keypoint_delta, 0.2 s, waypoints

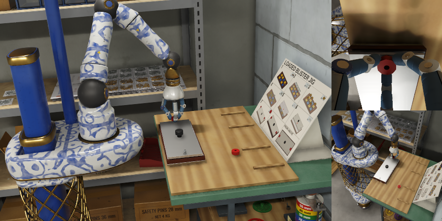R -7 697 1577, -1 100 0, 92 1 -40, 22, tips 0 -19 146, 16 9 146, -18 10 146. Base. Camera 766, -3 39 92, 100 6 0

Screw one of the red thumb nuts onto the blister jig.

R501499499522501503479500494t500514493i481493490m517490490 B500500500
